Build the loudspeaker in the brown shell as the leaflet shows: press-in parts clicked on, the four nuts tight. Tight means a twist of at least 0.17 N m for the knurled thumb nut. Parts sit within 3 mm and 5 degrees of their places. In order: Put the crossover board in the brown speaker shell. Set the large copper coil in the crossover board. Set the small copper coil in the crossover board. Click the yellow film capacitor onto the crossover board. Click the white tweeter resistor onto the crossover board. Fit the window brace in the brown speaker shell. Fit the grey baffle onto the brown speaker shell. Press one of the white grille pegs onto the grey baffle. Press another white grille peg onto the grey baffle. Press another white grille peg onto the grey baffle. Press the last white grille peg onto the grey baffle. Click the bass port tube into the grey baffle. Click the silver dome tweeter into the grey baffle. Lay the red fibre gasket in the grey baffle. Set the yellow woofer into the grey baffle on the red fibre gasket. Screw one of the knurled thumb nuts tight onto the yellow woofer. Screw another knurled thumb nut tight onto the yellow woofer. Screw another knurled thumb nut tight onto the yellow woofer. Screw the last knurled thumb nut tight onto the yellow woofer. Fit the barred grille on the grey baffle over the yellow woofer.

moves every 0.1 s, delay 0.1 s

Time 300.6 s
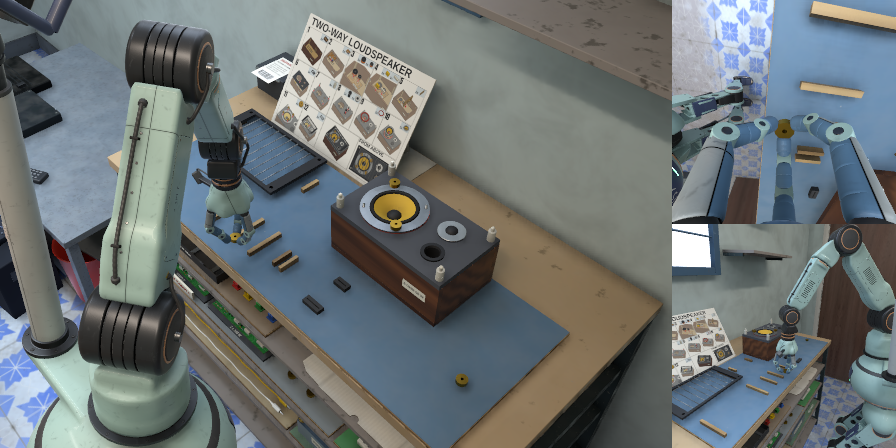C544 R450760510500600500591500542017t500484645i515508646m486508646e446628460

R525485502500465500500
R525486501500464500500
R525486502499465500500
R525486502499465500500
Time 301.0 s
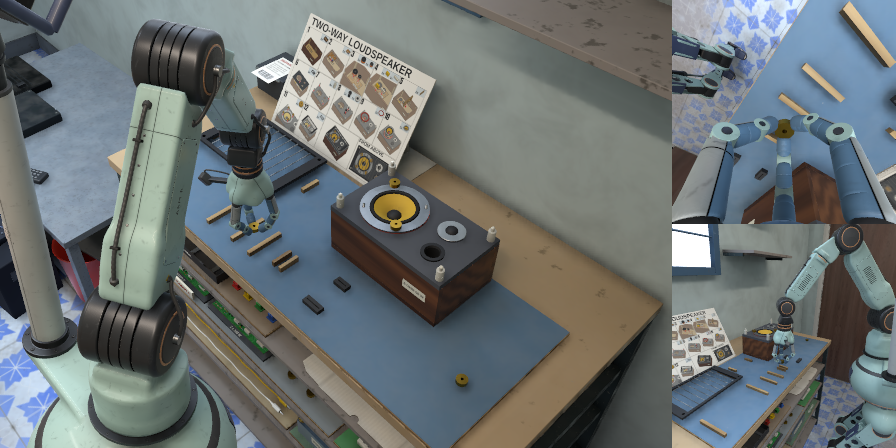C544 R461753511500600500558500582017t500484645i515508646m486508646e449626455

R525486503500465500500
R524486502500465500500
R524485502500465499500
R525486502500464499500
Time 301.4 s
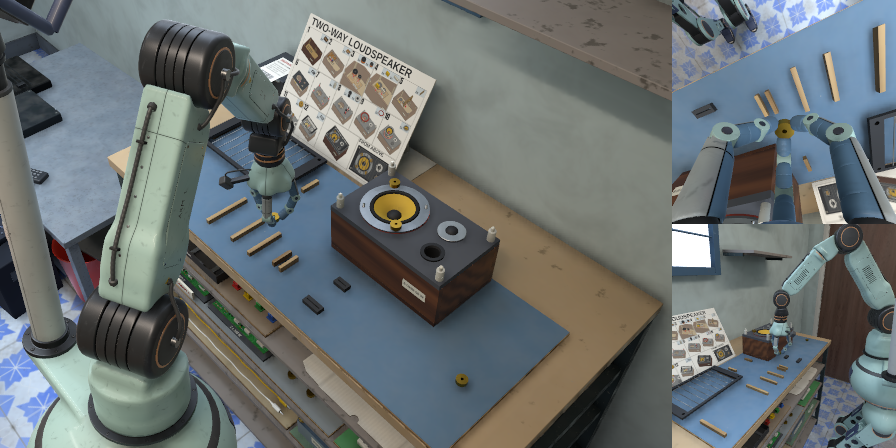C544 R470748512500600500516500599017t500484645i515508646m486508646e453625453

R525486502500464500500
R525486502500465500500
R525486502500465500500i487495494
R524486502500465500500
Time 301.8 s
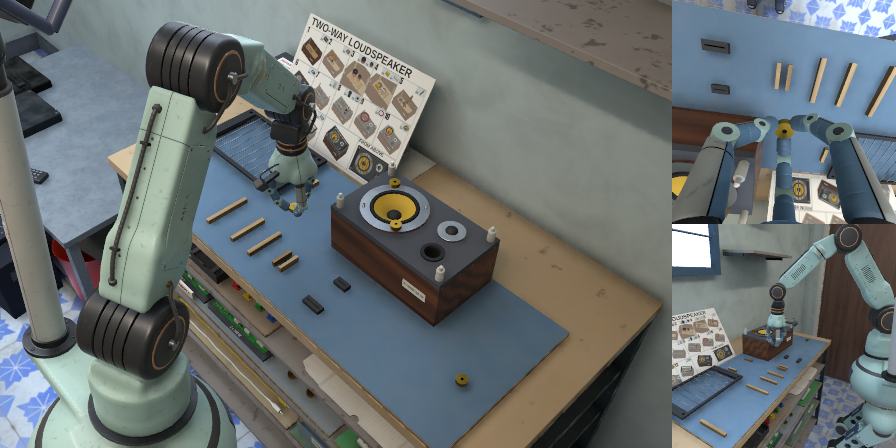C544 R482741512500600500458500591017t500484645i515508646m486508646e456624450

R525486502500465500500
R525486502500465499500
R525486502500464499500
R525485502500464500500
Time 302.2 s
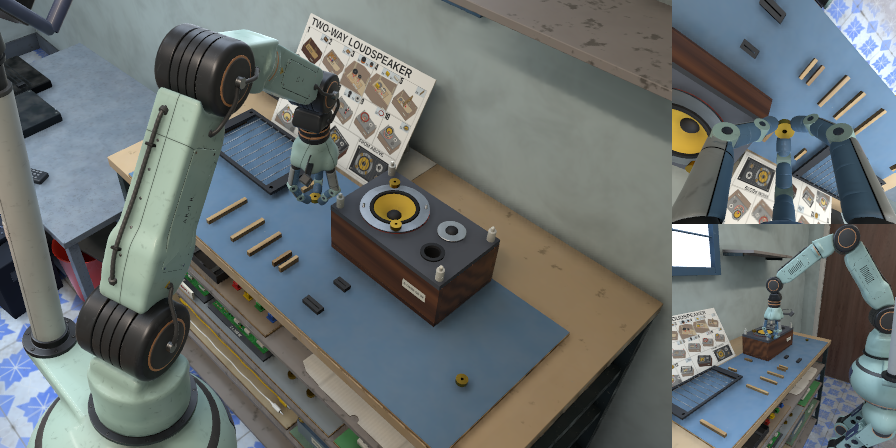C544 R493735513500600500418500557017t500484645i514509646m486508646e459625449

R525485502500464500500
R525486502500465500500
R525486502500465500500
R525486502500464500500
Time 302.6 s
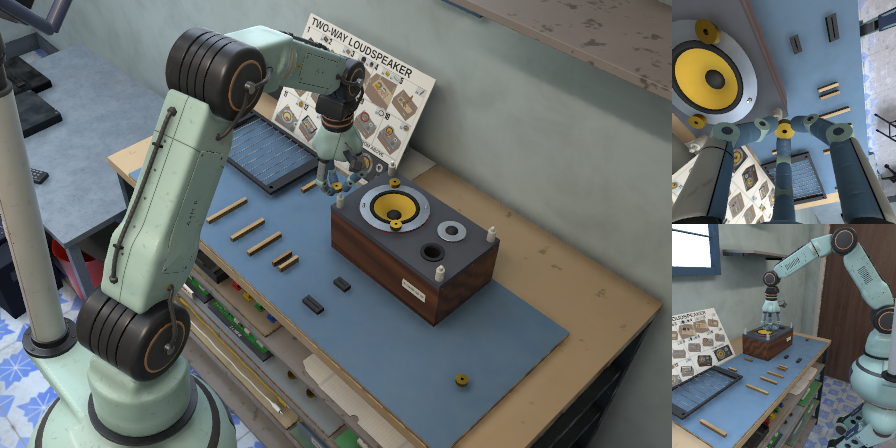C544 R504728514500600500400500508017t500484645i514509646m486508646e463626449

R525488502500465499500
R523491502500467499500
R519501501500472500500
R514512501500480500500
